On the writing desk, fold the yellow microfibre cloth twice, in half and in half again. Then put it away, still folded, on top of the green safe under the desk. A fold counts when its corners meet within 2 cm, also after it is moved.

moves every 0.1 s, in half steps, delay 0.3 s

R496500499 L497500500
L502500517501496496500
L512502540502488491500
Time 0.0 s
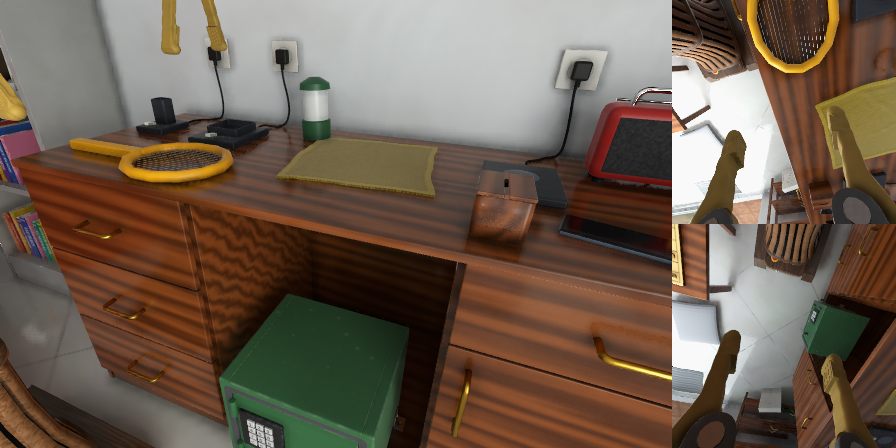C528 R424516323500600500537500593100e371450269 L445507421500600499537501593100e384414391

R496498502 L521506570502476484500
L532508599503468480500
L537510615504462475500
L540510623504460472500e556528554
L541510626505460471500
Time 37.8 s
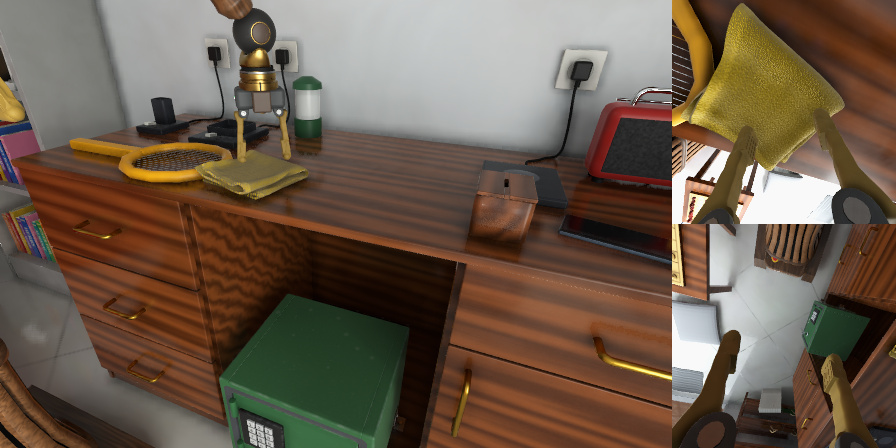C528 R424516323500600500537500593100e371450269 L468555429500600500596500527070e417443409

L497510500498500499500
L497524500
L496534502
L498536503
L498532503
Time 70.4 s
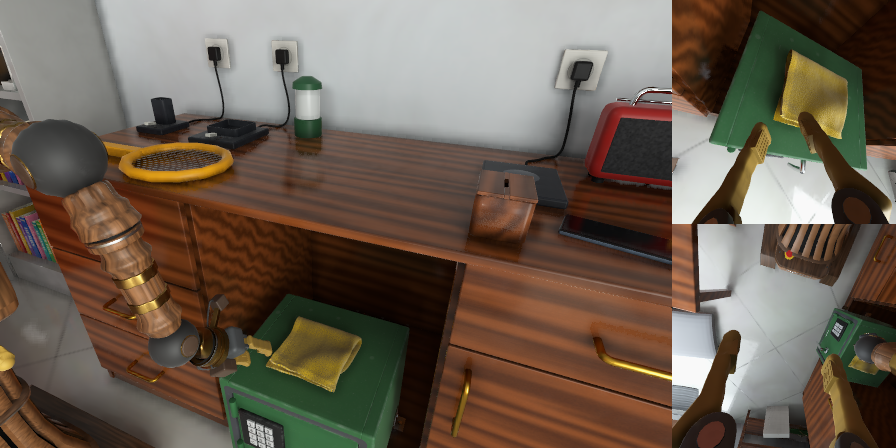C528 R416570303500600500537500593100e360505251 L463642385541572556585448504038e415532363

L479434441500500500500e491470501
L487458462e497490501
L491478482500500500503
L495492496500500500503
hold
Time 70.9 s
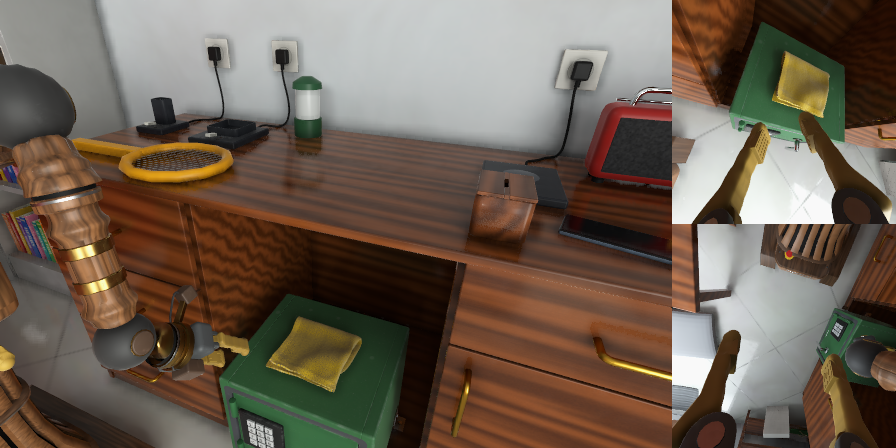C528 R416570303500600500537500593100e360505251 L457626371541572556585448504038e411517361

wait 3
L501506498493494496500
L502516492486488491500
L504526489477480488500
L505532485470476484500
L506536483466474482500
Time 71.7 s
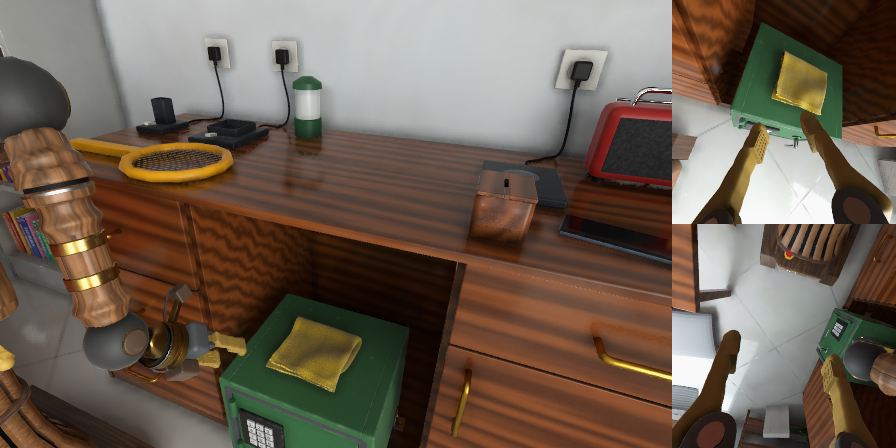C528 R416570303500600500537500593100e360505251 L457625369541572556585448505041e410515361

L506538483464474482500
L506538483464472482500
L508538484464472482503
L508536482464472482500e515540505
L506538481464472482500e519540513
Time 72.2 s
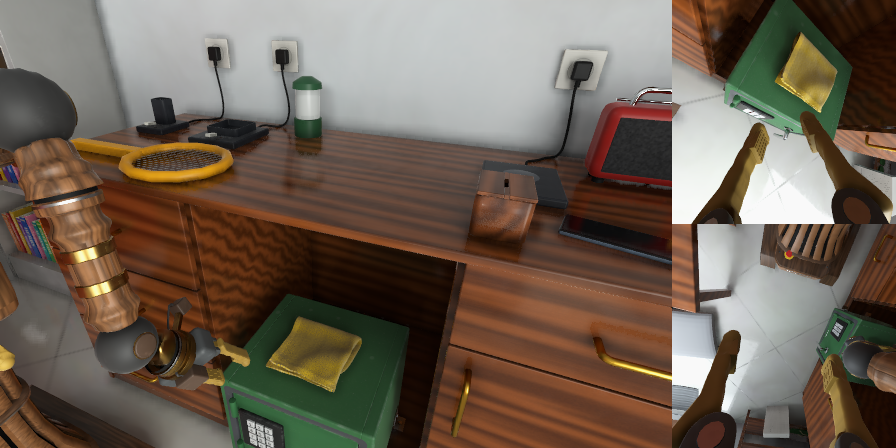C528 R416570303500600500537500593100e360505251 L458632366540578548576443529041e411518361

L506536483464472482500e519540513
L505538485464472482500e520542515
L505538485464472482500e522544518
L506538483462472481500e527548526
L506536483462472481503e527552526
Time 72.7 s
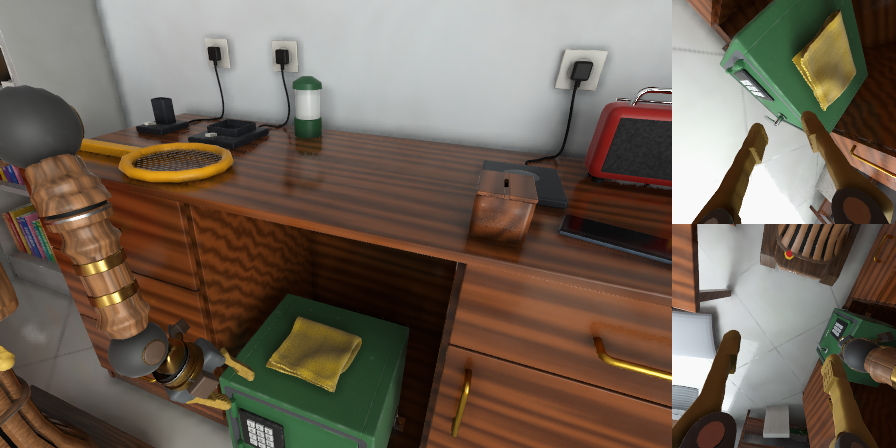C528 R416570303500600500537500593100e360505251 L461641362543584534558446561044e412523361

L506536483463472479500e521552519
L505536485464472480500e519554519
L505536485464472482500e517554518
L507536485464472482500e520560523
L508536484464472482500
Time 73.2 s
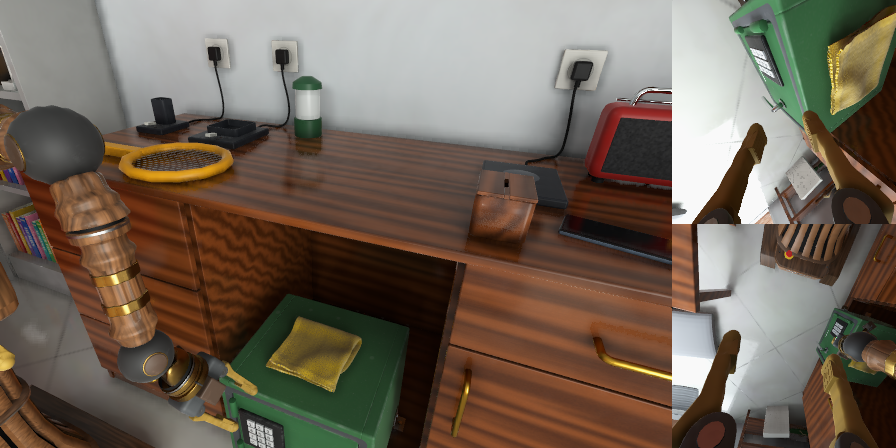C528 R416570303500600500537500593100e360505251 L462648359548585522539457581047e415529364

L509536484464472482500
L507536485464472482503
L506530487468474483500
L503524490473480485500
L502514494482488490500
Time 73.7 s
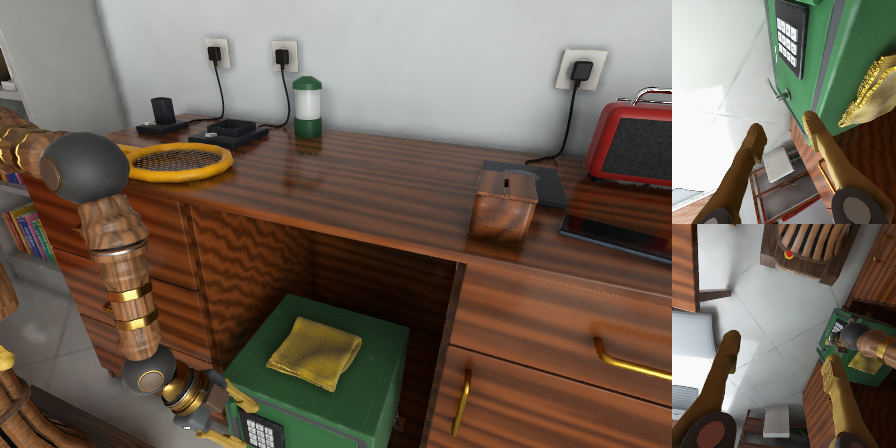C528 R416570303500600500537500593100e360505251 L465656354556582511516476596047e419538368

hold
hold
hold
L497498501
hold
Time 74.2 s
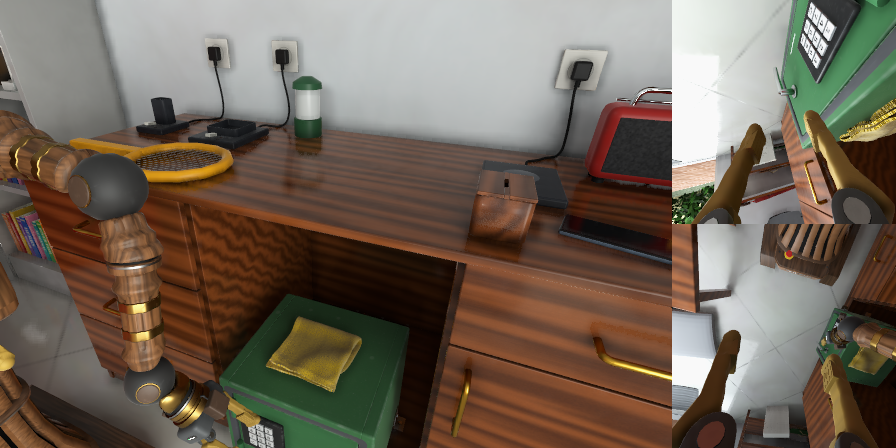C528 R416570303500600500537500593100e360505251 L466661352562578505502492600050e421545373

L498494506503502503500
L497486510508508507500
L498476518515514513500
L496468524522522518500
L496464530527526521497
L495462534530528525500
L494462538530528525500
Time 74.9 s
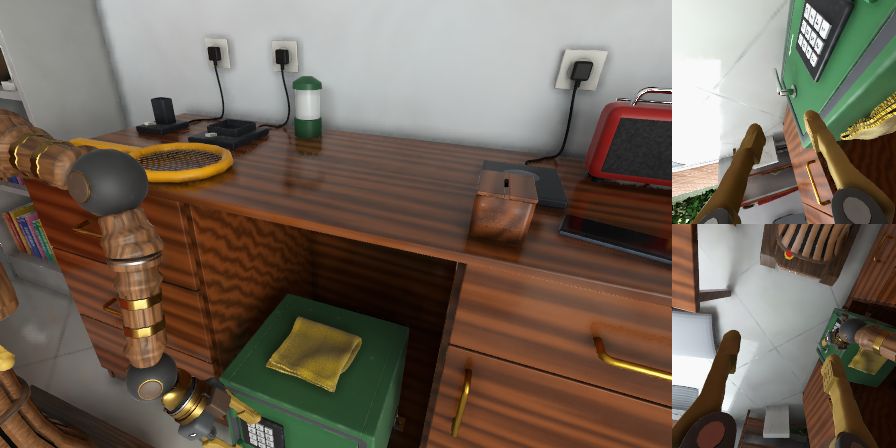C528 R416570303500600500537500593100e360505251 L466659353560580505506489599050e421543373

L492460537530528525500
L493462535528528524500
L495466534528528524500
L497472535528528524496
L496480539528528524500
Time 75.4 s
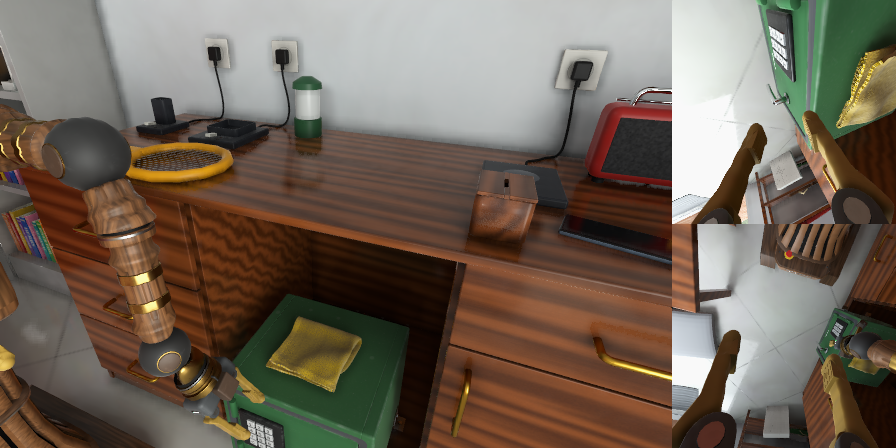C528 R416570303500600500537500593100e360505251 L466652359547587512528473592047e419531369

L495486542528528524496
L494490544527528526500
L496490543527530526500
L496490543528530524500
L498490544528530524496
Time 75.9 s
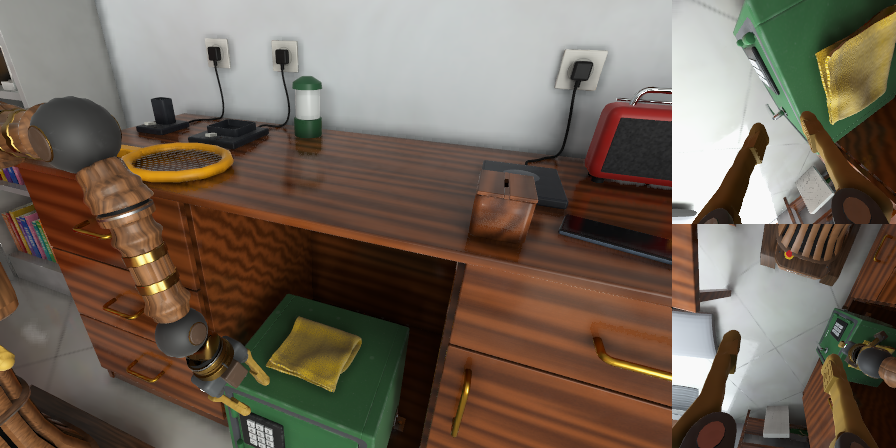C528 R416570303500600500537500593100e360505251 L466647366535591521551462577042e419526370

L498488544528530524500
L499488542530530525500
L499488542530530525500
L499490542528530524496
L500492546528528524500
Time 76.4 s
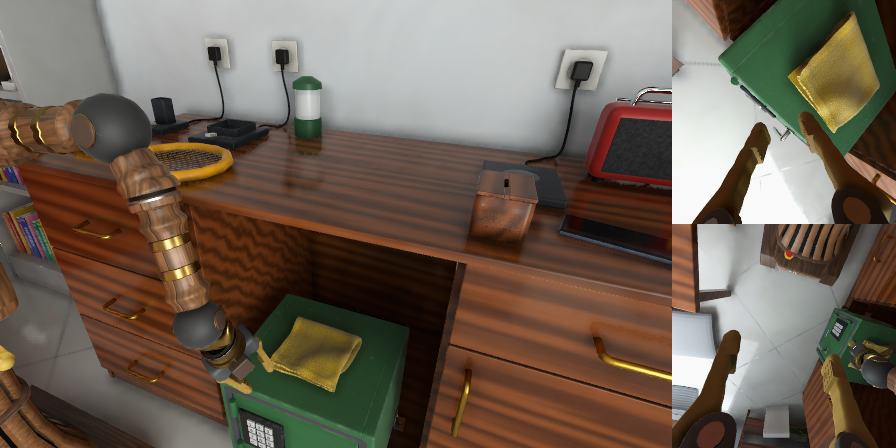C528 R416570303500600500537500593100e360505251 L466645375524591533572460557038e423527381

L498500550528528524500
L501510555529528522500
L500520557527526521500
L502526553522522518500
L500522540515516511500
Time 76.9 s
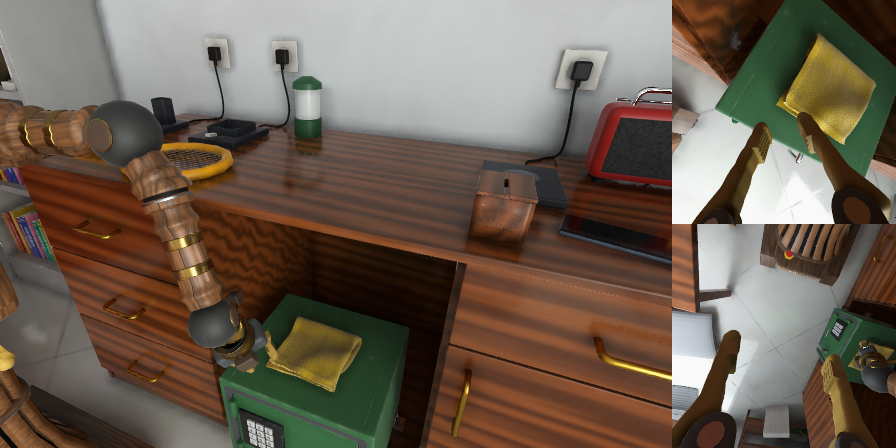C528 R416570303500600500537500593100e360505251 L467644384517586547588465532034e425530384

L498512525
hold
hold
hold
L498498499500500500500
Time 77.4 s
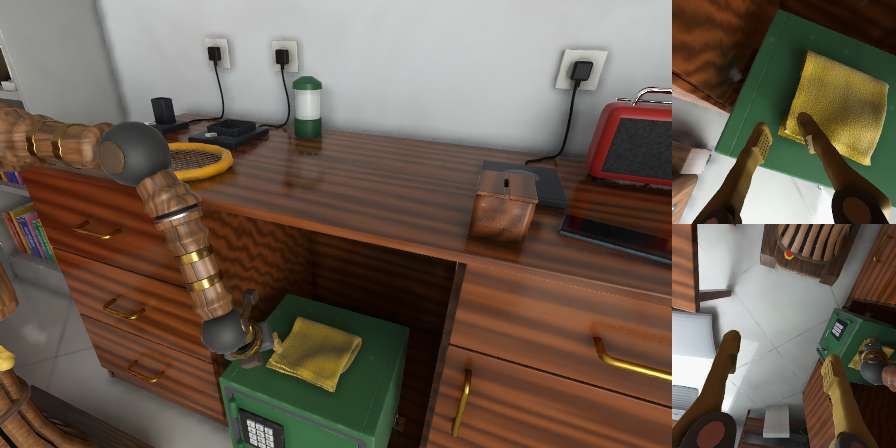C528 R416570303500600500537500593100e360505251 L468649394515581557595473514034e426537385

L502500501501502504500
L506500502501502509500
L508502502502502513500
L510502503501502515500
L507502504501502515500
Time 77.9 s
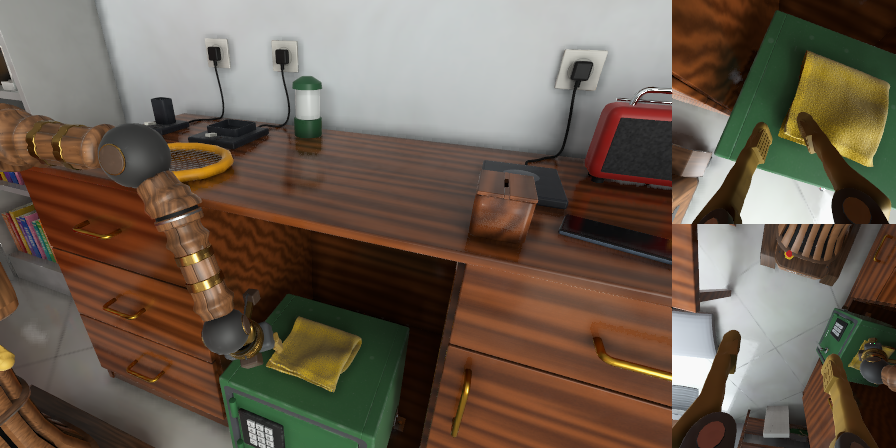C528 R416570303500600500537500593100e360505251 L468649394514581557596474513034e426538385

L509502505499502515500
L507502504499502515500
L508502502501502515500
L507500504501502515500
L507500504501502515500
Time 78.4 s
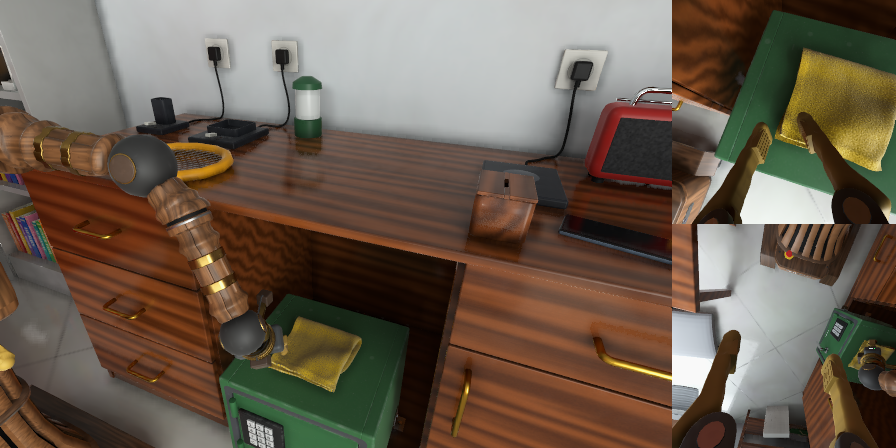C528 R416570303500600500537500593100e360505251 L470650394506581558598484512034e427543388

L509500505502502513500
L507500504502502513500
L503502505500502513500
L499504504
L496508505
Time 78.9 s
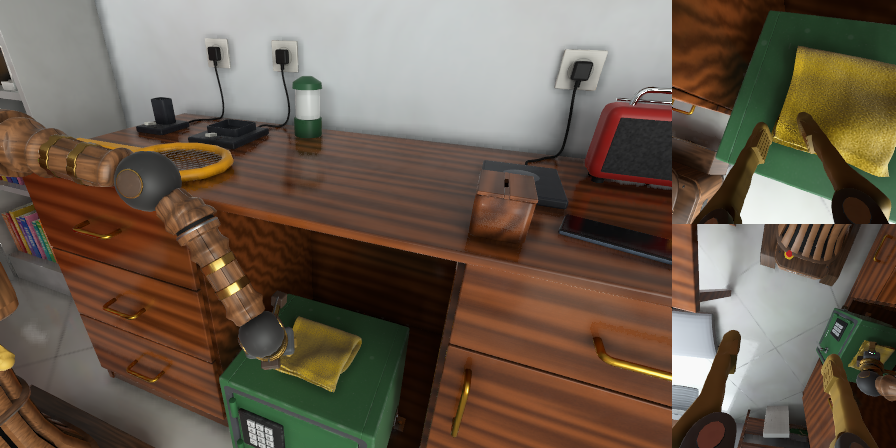C528 R416570303500600500537500593100e360505251 L473651395497581559599495511034e426549389

L495510503
L493508502
L493508502
L491506503
L492506504
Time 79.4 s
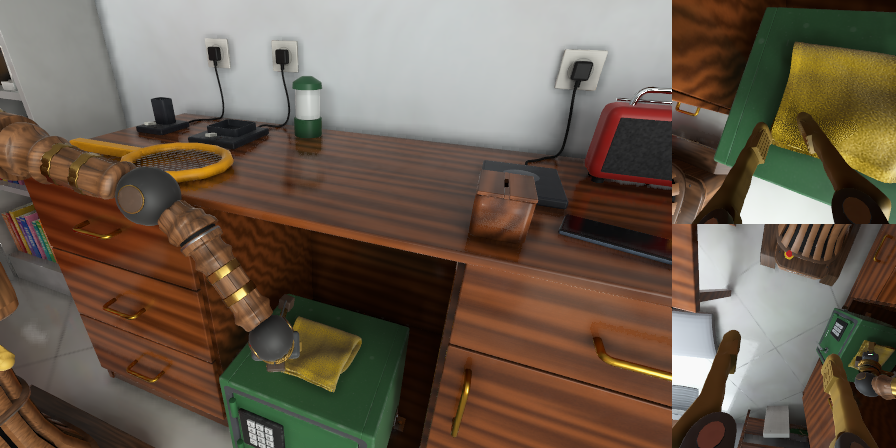C528 R416570303500600500537500593100e360505251 L474653395494581559599500510034e425556389

L492504504
L492502504500500500497
L491502503
L491500501
L491500503500500500496
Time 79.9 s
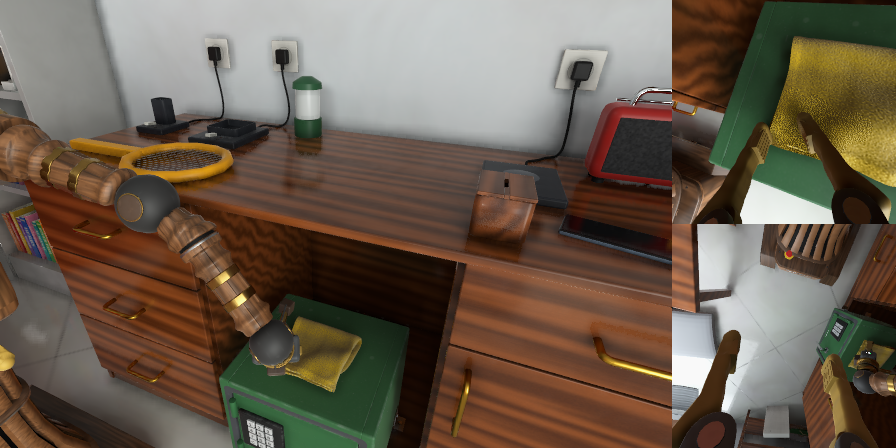C528 R416570303500600500537500593100e360505251 L474655395494581559599500510034e424559388

L491500503500500500509
L491500503
L491500503
L491498503
hold
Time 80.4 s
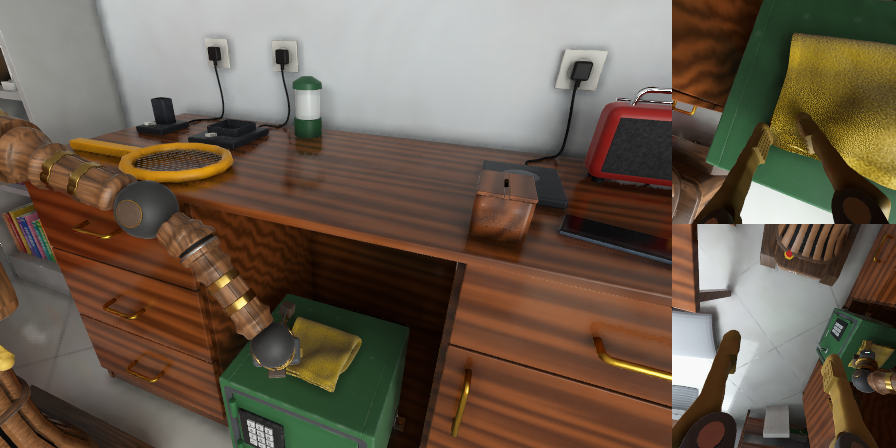C528 R416570303500600500537500593100e360505251 L474657395493581558599501510032e424561388

L491492503
hold
hold
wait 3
L485494508501506498500
L479494512501510498500
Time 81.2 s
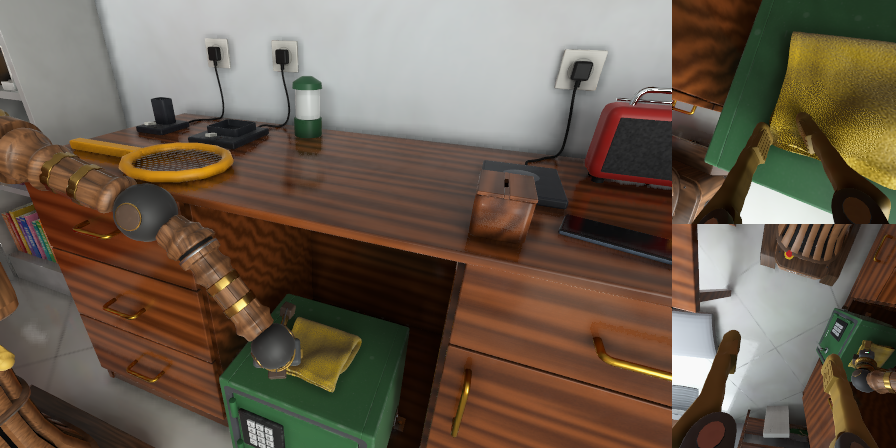C528 R416570303500600500537500593100e360505251 L474657395493581559599501511032e423562387

L472496516501514498500
L467498519500518500500
L464498520500520500500
L464498520500520500500
L467498519500518500500
L472496516500514500500
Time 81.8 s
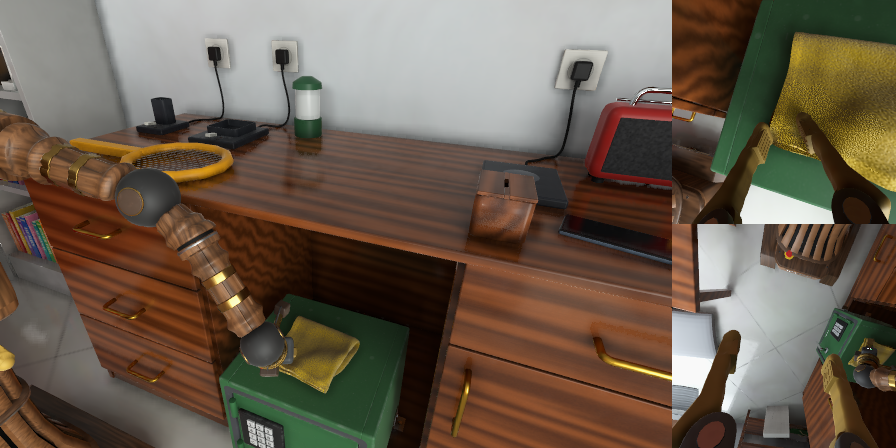C528 R416570303500600500537500593100e360505251 L471657397499581559600500502032e426553389

L480490510
L488482504
L489468501
L486456498
L477448493500500500503
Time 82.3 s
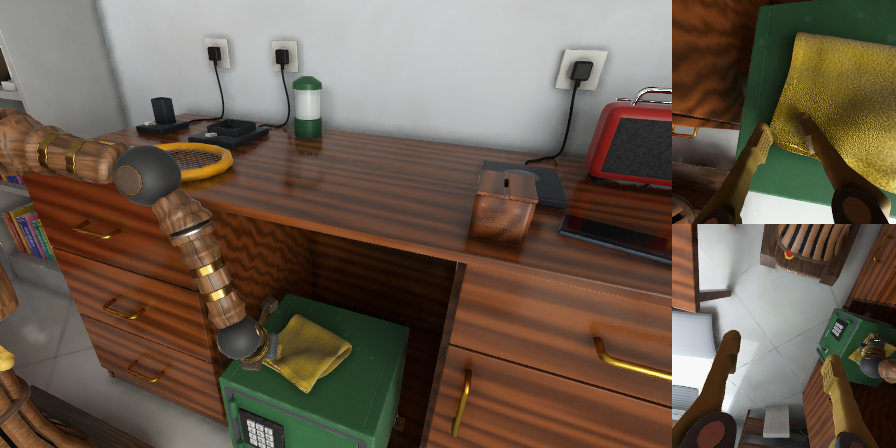C528 R416570303500600500537500593100e360505251 L465656400506581559600499491032e427546389

L468448488500500500510
L465458486
L468468488
L478482491
hold
